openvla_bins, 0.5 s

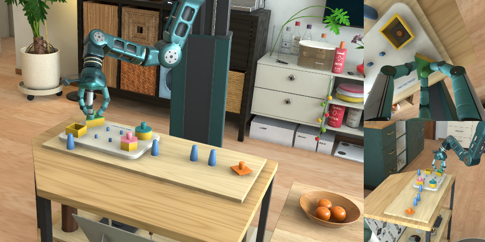R -305 -29 1542, -7 92 38, -2 -38 93, 31, tips 0 -26 153, 20 12 152, -19 11 152. Base. Camera 647, 7 -92 -38

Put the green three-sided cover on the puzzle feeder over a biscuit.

130 114 122 128 128 128 53 128 129 128 130 129 129 126 129 128 128 128 128
